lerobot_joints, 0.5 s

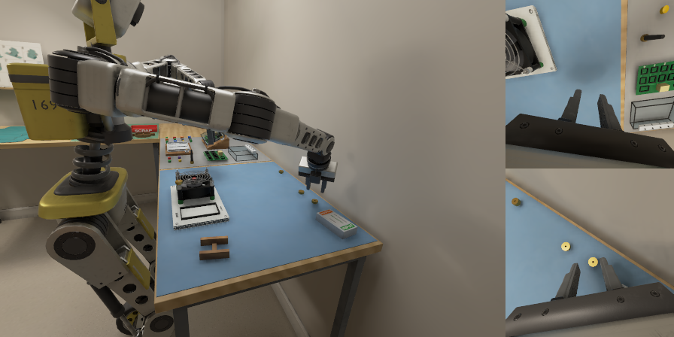R joints 81 24 -102 53 -74 45 -25, 642 -129 68, 32 37 -87, 75 -67 0, 38. L joints 115 60 -123 132 -93 72 -132, 347 223 156, 10 -1 -99, 36 93 3, 31. Torso joints 431. Base. Camera 190 -723 399, 32 88 -36, 94 -33 5
{"right_j1.pos": 81.3, "right_j2.pos": 23.8, "right_j3.pos": -102.4, "right_j4.pos": 53.3, "right_j5.pos": -74.0, "right_j6.pos": 45.2, "right_j7.pos": -25.2, "right_grip.pos": 34, "left_j1.pos": 115.3, "left_j2.pos": 60.4, "left_j3.pos": -122.8, "left_j4.pos": 131.7, "left_j5.pos": -93.1, "left_j6.pos": 71.7, "left_j7.pos": -132.0, "left_grip.pos": 28, "t1.pos": 430.7, "forward.pos": 0.0, "left.pos": 0.0, "turn_left.pos": 0.0}

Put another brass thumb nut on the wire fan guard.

{"right_j1.pos": 79.4, "right_j2.pos": 20.5, "right_j3.pos": -102.0, "right_j4.pos": 48.1, "right_j5.pos": -73.9, "right_j6.pos": 43.3, "right_j7.pos": -25.6, "right_grip.pos": 34, "left_j1.pos": 116.7, "left_j2.pos": 79.8, "left_j3.pos": -123.2, "left_j4.pos": 123.7, "left_j5.pos": -95.7, "left_j6.pos": 75.8, "left_j7.pos": -137.9, "left_grip.pos": 28, "t1.pos": 430.7, "forward.pos": 0.0, "left.pos": 0.0, "turn_left.pos": 0.0}
